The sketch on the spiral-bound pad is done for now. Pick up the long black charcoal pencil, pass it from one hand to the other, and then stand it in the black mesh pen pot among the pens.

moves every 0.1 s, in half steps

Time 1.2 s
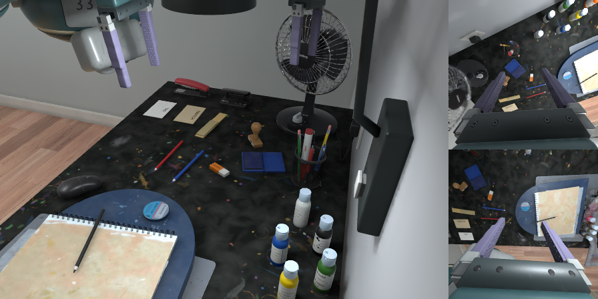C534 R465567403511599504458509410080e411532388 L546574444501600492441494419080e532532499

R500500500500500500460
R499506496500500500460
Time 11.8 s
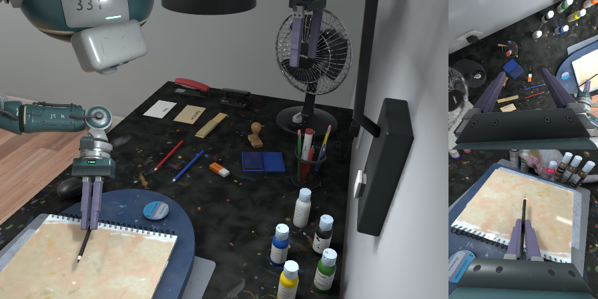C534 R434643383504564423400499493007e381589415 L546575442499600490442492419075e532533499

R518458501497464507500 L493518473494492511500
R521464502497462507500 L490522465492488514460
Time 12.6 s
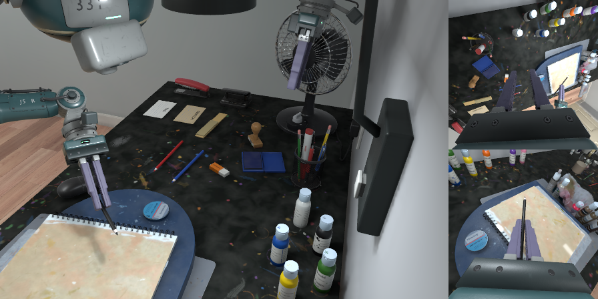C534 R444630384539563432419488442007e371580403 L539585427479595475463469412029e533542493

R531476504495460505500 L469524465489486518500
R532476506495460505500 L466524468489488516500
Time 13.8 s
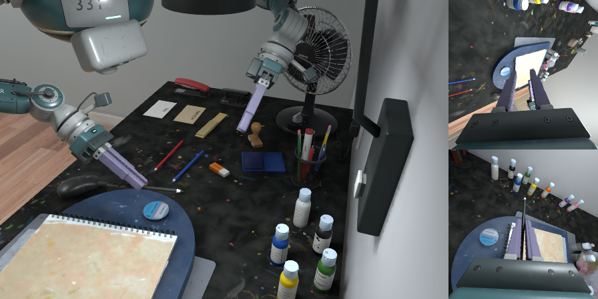C534 R464618388575561475490474404007e370560388 L510601410458573447505443418029e531548496

R530488507492460501500 L440526474491488516500
R532490508494460501500 L440526474491488516500
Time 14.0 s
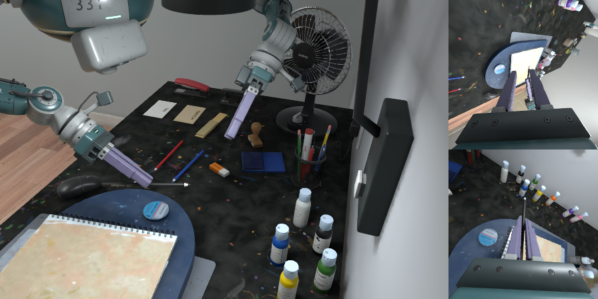C534 R467617388578561484504471404007e372556386 L504603407456569443512441420029e530551496

R530492507494462499500 L442526474491488516500
R525492505494466499500 L449526475492490514500e488534492
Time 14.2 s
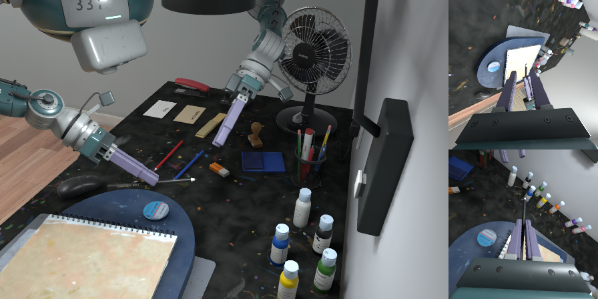C534 R470616389580560494516468407007e375552384 L498606404455565438519440423029e529556496

R519494505494470499500 L457524475492492512500e488534490
R515496503496478501500 L474518480495494507500
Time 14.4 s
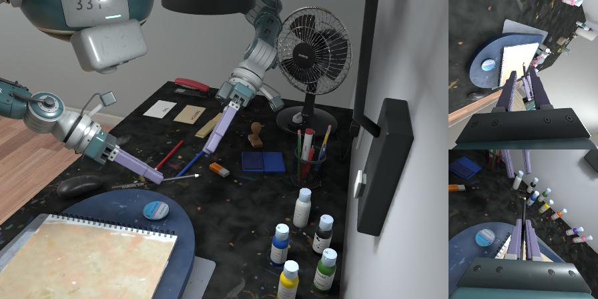C534 R472616389580560500526466409007e378549383 L494609402454561436523438425029e528559495

R509498502498486500500 L486512488497496505500
L495504493
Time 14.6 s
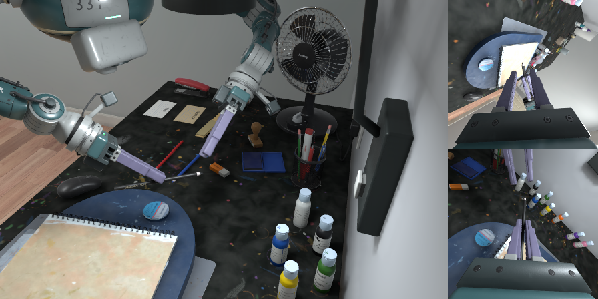C534 R473615390580560503529466411007e380548383 L493609401454560434525438426029e527561494

hold
R500500502
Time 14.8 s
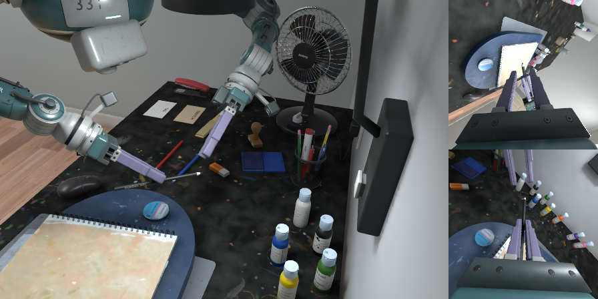C534 R473615390580560504530466411007e380547383 L493609401454560434525438426029e526562494

hold
L500502500
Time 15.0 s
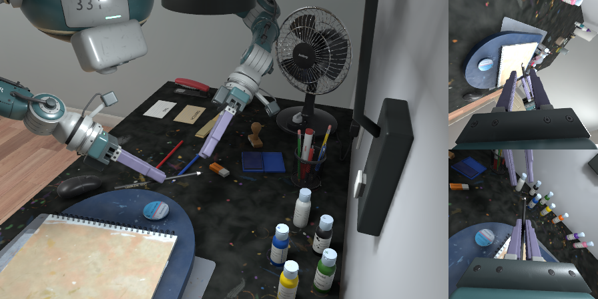C534 R473615390580560503529466411007e380547383 L493609401454560434525438426029e526562494

L497508494
L491514485
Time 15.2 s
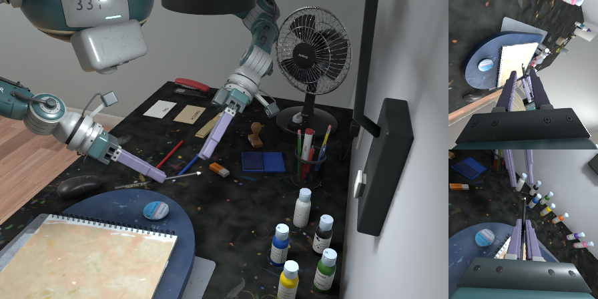C534 R473615390580560503529466411007e380548383 L492611400454560435525438426029e526562494

L485524476
L480530471500500498500
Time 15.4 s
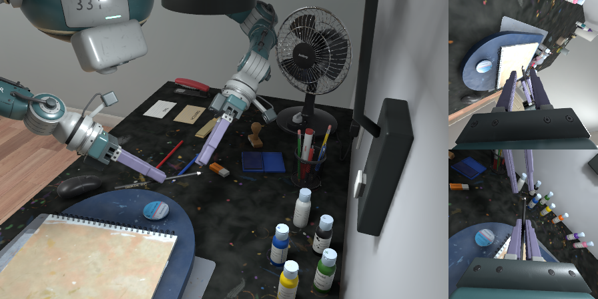C534 R473615390580560503529466411007e380548383 L491613397454560435525438426029e525566491

L480528471
L483520477
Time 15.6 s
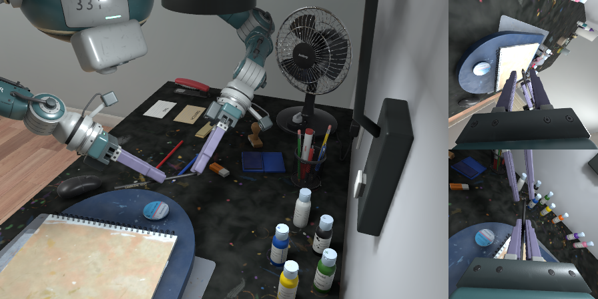C534 R473615390580560503529466411007e380548383 L488616394454560434524438426029e523569488

L491514485
L495508493
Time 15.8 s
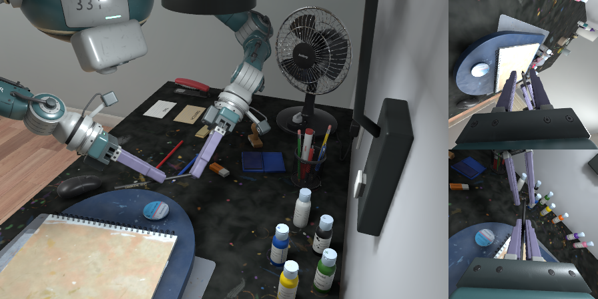C534 R473615390580560503529466411007e380548383 L488617393454560435524438426029e522571487

hold
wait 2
L502500500500500500472
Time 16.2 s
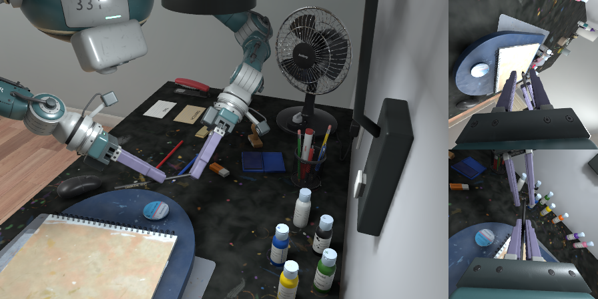C534 R473615390580560503529466411007e380548383 L487617393455560434524438426029e522571486

hold
hold
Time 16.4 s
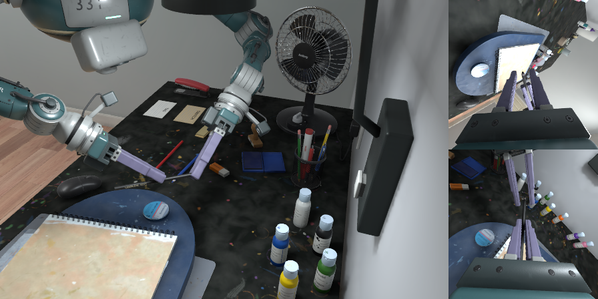C534 R473615390580560503529466411007e380548383 L488617393454560435524438426024e522571486

hold
hold
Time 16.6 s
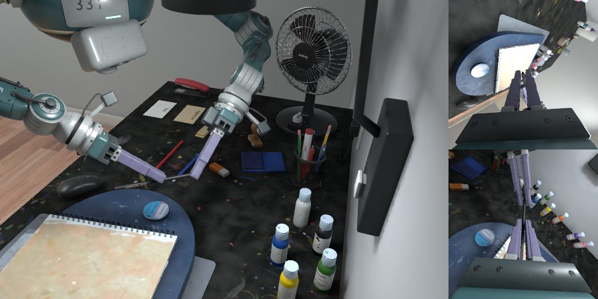C534 R473615390580560503529466411007e380548383 L488617393454560434524438426010e522571486

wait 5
R500500500500500500517
hold
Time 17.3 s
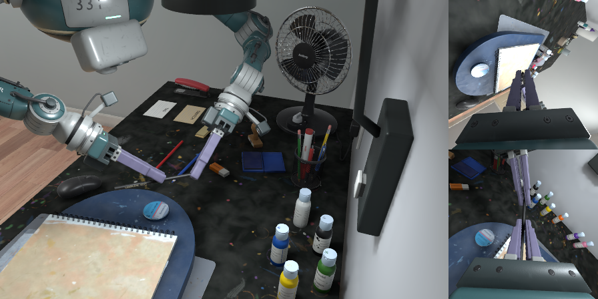C534 R473615390580560503529466411007e380548383 L488617393454560434524438426007e522571486

hold
hold
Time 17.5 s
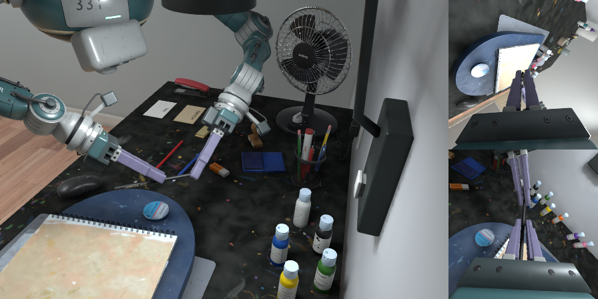C534 R473615390580560503529466411015e380548383 L488617393454560434524438426007e522571486

hold
hold
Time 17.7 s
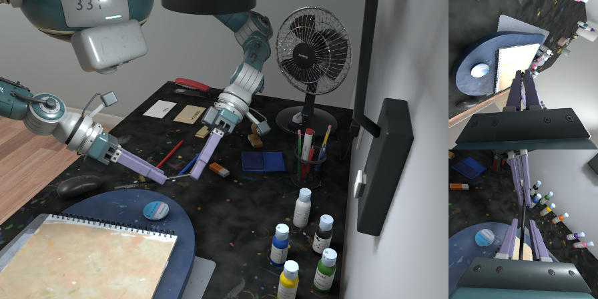C534 R473615390580560503529466411024e380548383 L488617393454560435524438426007e522571486

Le506494497
L498500500e515480493
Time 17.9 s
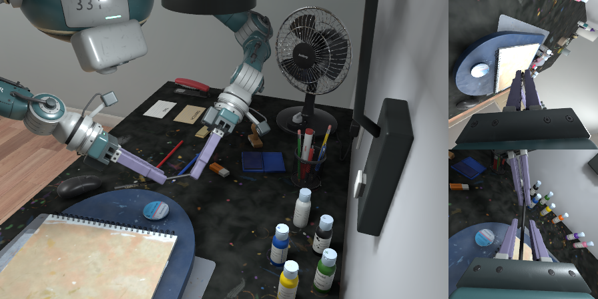C534 R473615390580560503529466411024e380548383 L488617393454560434524438426007e522571486

Le523470490
L500500500e522468488
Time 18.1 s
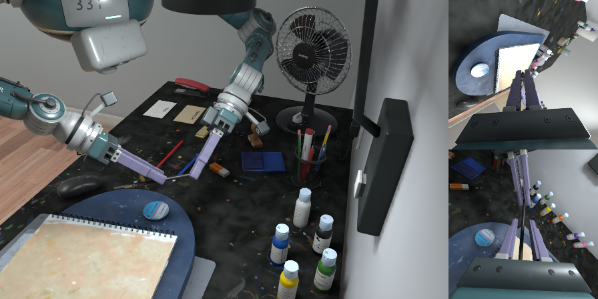C534 R473615390580560503529466411024e380548383 L487617393455560434524438426007e524568485

Le520470486
Le518470487
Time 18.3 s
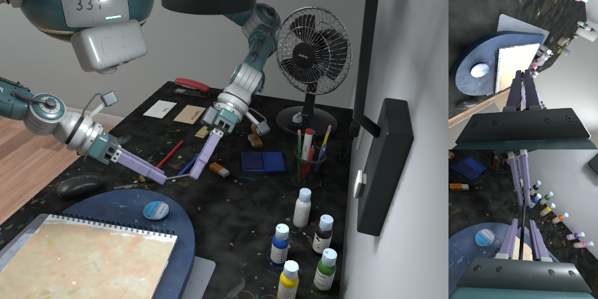C534 R473615390580560503529466411024e380548383 L487617393455560434524437426007e526565484

Le516472485
Le514472485
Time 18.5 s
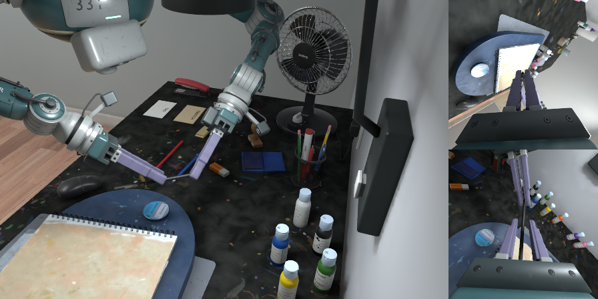C534 R473615390580560503529466411024e380548383 L487617393455560434524438426007e528562482

Le512474486
Le512476486
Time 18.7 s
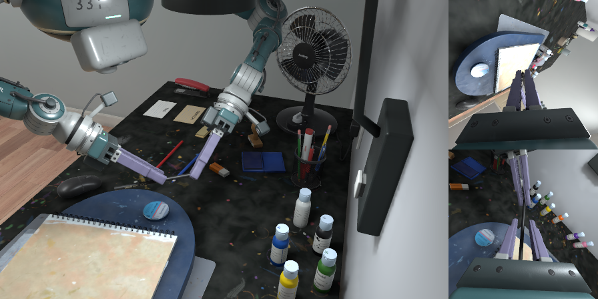C534 R473615390580560503529466411024e380547383 L487617393455560434524438426007e529559481

R500498500500500500540 L502500502e510478488
R496494501500500500540 L509496502
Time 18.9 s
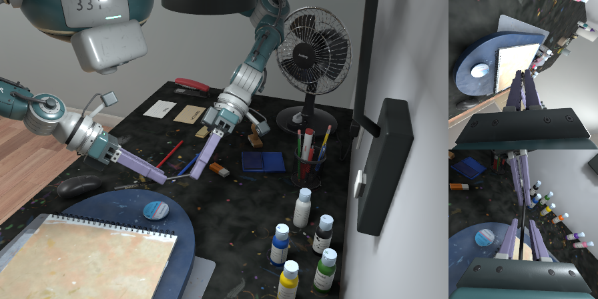C534 R473615390580560503529466411024e380548383 L487618393455560434524438426007e530557480

R490486502500500500540 L515492505501502496500
R480476504500500500540 L524488508500504490500
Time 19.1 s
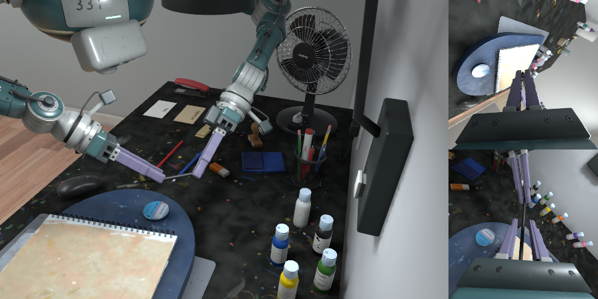C534 R472614390580560503529466411024e379546382 L489617393455561435523438426007e531556480

R472466503500500500540 L528486509501506482500
R464458503500500500540 L530484511502510475500
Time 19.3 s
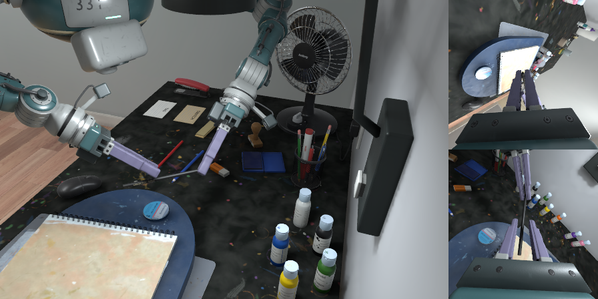C534 R470611390580560503529466411024e376543382 L492615394457564436518436425007e532554481

R462458503500500500540 L532484510501512471500
R464462503500500500540 L537482512500512467500
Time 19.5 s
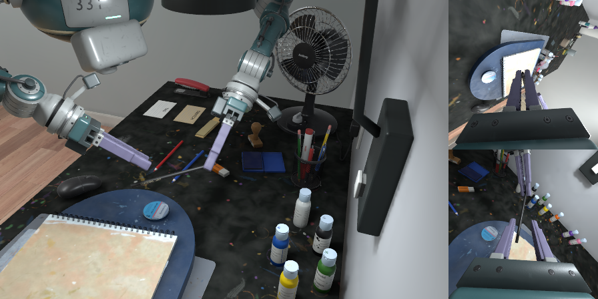C534 R466607390580560503529466411034e372539382 L494614395460567437511436424007e532551482

R470470502500498500540 L539480513501512463500
R478480500500498500533 L543476514501512463500
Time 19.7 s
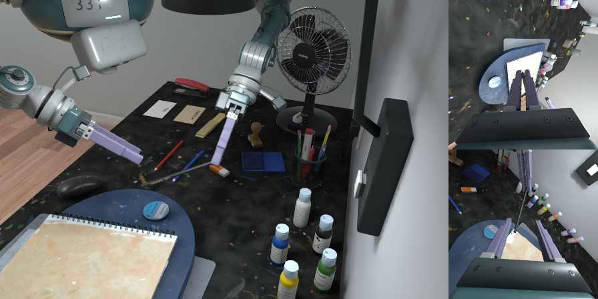C534 R462603391580560503529466411056e369536383 L499612397468573439497435424007e533549483

R486490499 L547474514501512463500
L548474516500512465500
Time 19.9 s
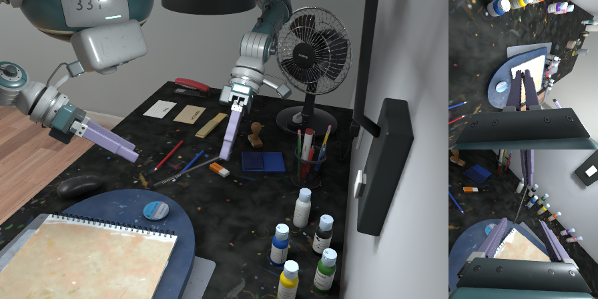C534 R461602391580560503530465411070e367534383 L503609398473576440488436424007e533546485

L550472517500512465500
L552470519502512465500
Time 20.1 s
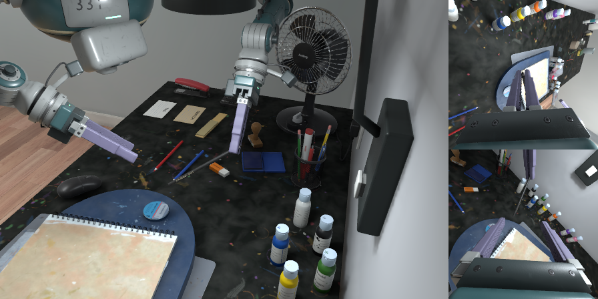C534 R460601391580560504530466411080e367534383 L509606400482579442474439425007e533544487

L557468520501514463500
R500500500 L559466524501514463500
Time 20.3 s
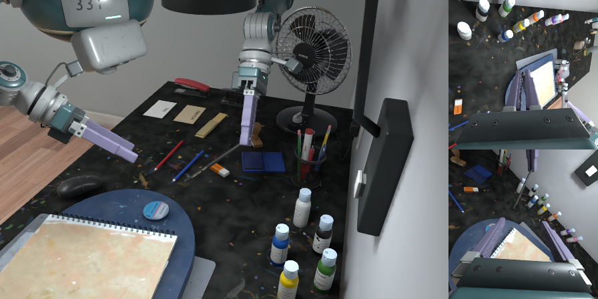C534 R460601391580560504530466411080e367534383 L515602402490581443462444427007e534542489

L562466525502512465500
L564462527502512465500
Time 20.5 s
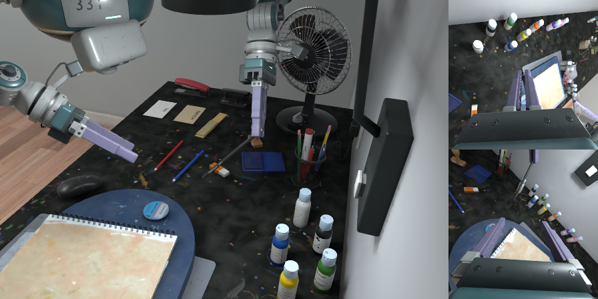C534 R460601391580560504530466411080e367534383 L521599405498582443452449428007e533540492

L569460530501512463500
L571460534501512463500
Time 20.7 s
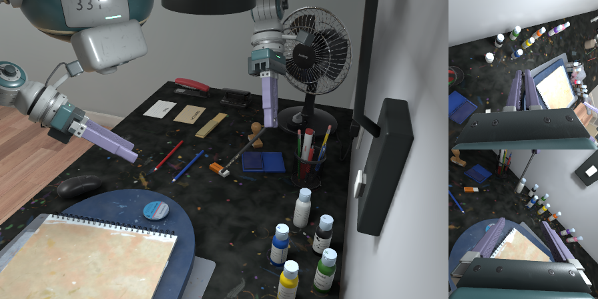C534 R460601391580560504530466411080e367534383 L528595408506582444443456430007e533537496

L572458536499512464500
L574458539500512465500
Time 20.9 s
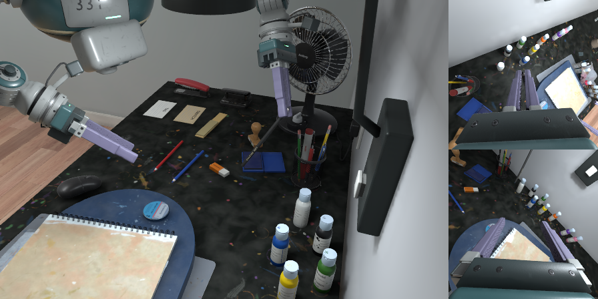C534 R460601391580560504530466411080e367534383 L536591411514581443435464433007e531535501

L577456545502512465500
L577458551502512465500
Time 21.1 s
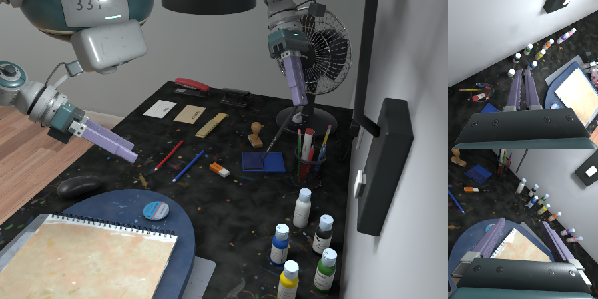C534 R460601391580560504530466411080e367534383 L544586416522579442428473436007e529532506

L574460558502512465500e468476559
L572464568502512465500e460476560
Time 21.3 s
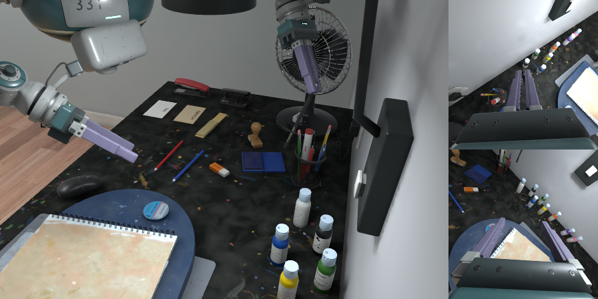C534 R460601391580560504530466411080e367534383 L550583420527577442424481439007e526529512

L564470572500512469500e454476561
L551482576501510473500
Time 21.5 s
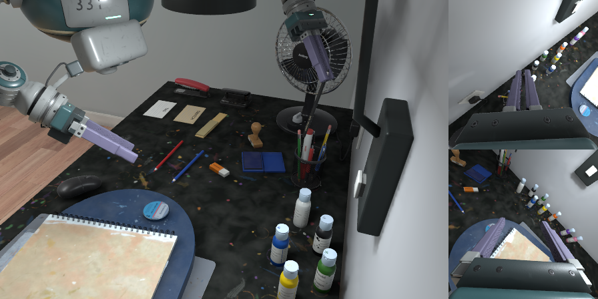C534 R460601391580560504530466411080e367534383 L559578429535572440418492443007e521527518

L535490567500506480500
L517498548500504488500
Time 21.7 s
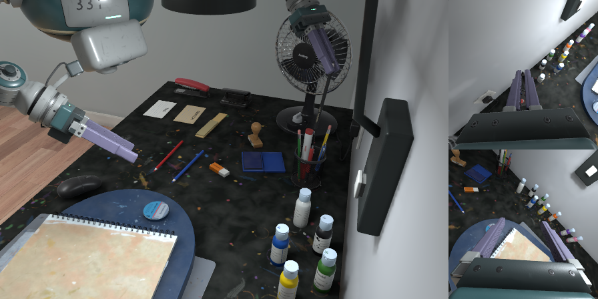C534 R460601391580560504530466411080e367534383 L563577437539569439417499445007e517524523

L507500529501502494500
hold
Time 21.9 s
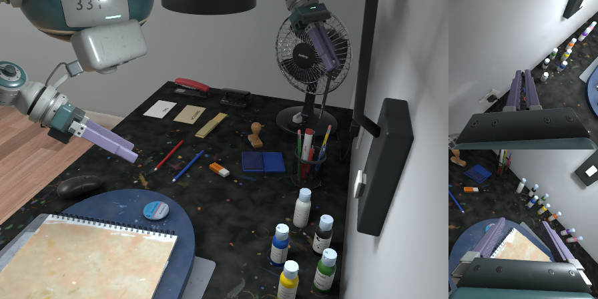C534 R460601391580560504530466411080e367534383 L564577440540568439416501446007e514523525

hold
hold
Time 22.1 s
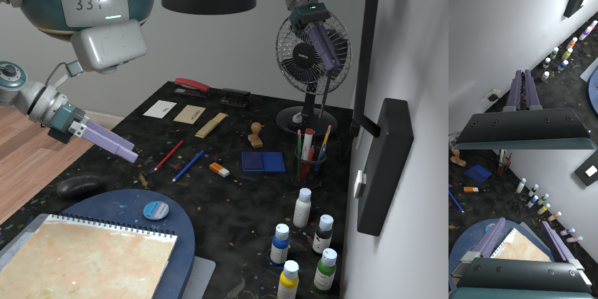C534 R460601391580560504530466411080e367534383 L564577440541568439416501446007e514523525

L500500500
L500502500
L502508502
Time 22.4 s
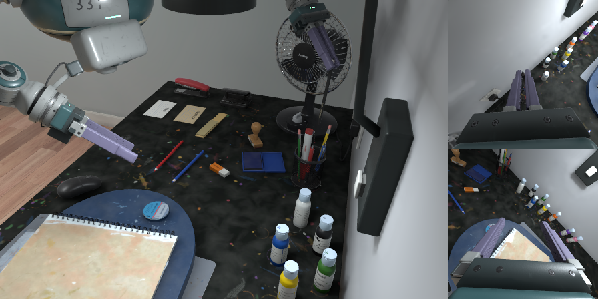C534 R460601391580560504530466411080e367534383 L564577441541568439416501446007e514523525

L504516501
L504534501498500502500
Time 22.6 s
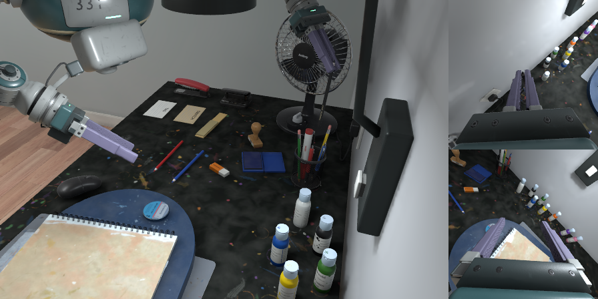C534 R460601391580560504530466411080e367534383 L564579441540568439416501446007e514523524

L504554501
L503570504498500500500
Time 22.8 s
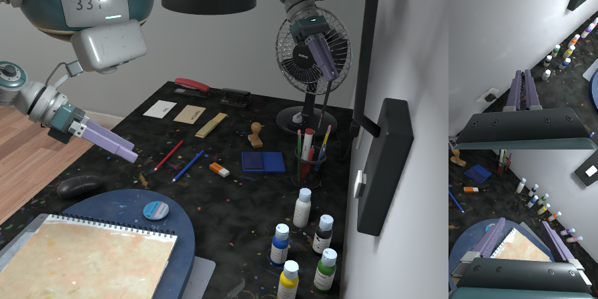C534 R460601391580560504530466411080e367534383 L565586441540568439416500446007e516524524

L499582504e513538495
L497586505e515548491
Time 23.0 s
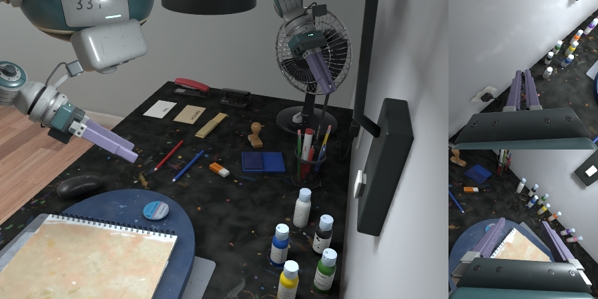C534 R460601391580560504530466411080e367534383 L564594441540568438416500446007e517528523

Re500500498 L496588503e514552489
Re500500498 L497590505500500502500e510556490
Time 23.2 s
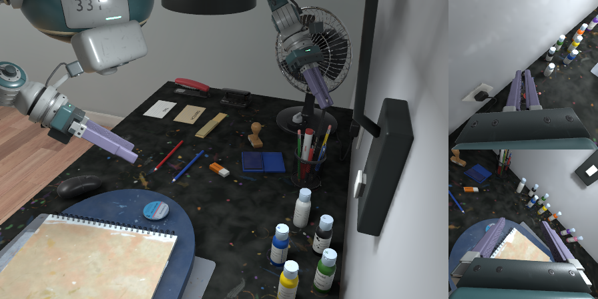C534 R460602391580560504530466411080e367534383 L564601442540568438416500446007e519533522

L497588505
L495582505
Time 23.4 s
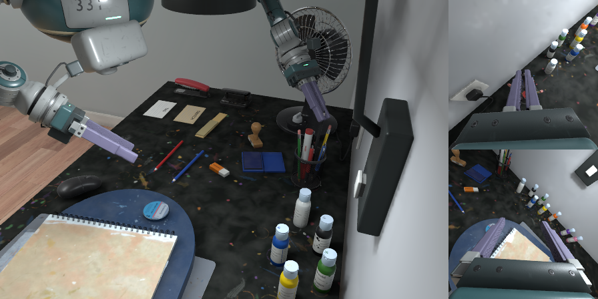C534 R460601391580560504530466411080e367534383 L564610442539568438416499446007e519539521

L495570505
L499550506502498500500e509518484
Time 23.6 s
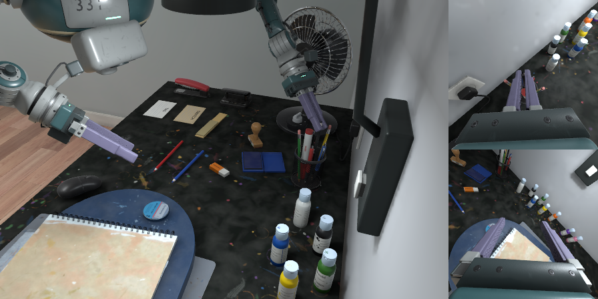C534 R460601391580560504530466411080e367534383 L564619442540568438416499446007e520545520

L499532504e520492476
L498520502e527476471
